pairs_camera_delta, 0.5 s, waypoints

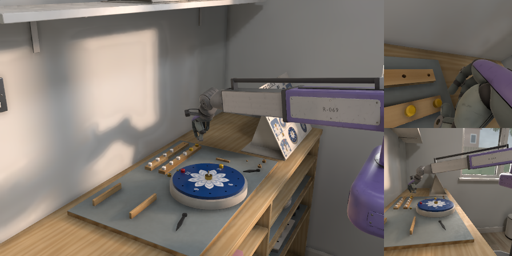R 24 47 1603, 0 94 34, -27 -33 91, 4, tips 18 31 104, 18 64 105, 6 36 87, -8 32 78, -18 33 70. Base. Camera 650, 1 -94 -34

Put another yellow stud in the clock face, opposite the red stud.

position x=-1 y=+33 z=+15 rotation rx=+0.3 ry=-0.6 rz=+0.0 grip=-1 thumb thumb_x=+0 thumb_y=+1 thumb_z=+0 index index_x=-1 index_y=+0 index_z=+0 middle middle_x=+0 middle_y=+0 middle_z=+0 ring ring_x=+0 ring_y=+0 ring_z=-1 little little_x=+0 little_y=+0 little_z=+0 | base forward=+0 left=+0 turn_left=+0.0
